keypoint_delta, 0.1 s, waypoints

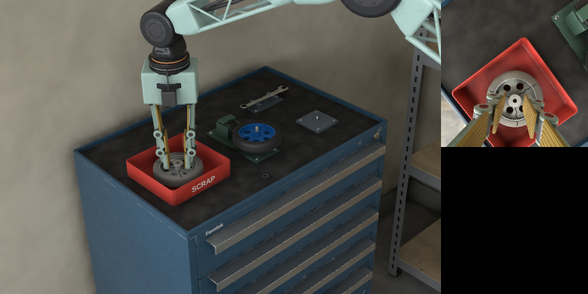R -134 946 1444, 0 100 0, 100 0 -4, 37. Camera 1001, -2 54 84, 100 3 0

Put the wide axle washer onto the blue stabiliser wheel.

R501499500516500499481501500
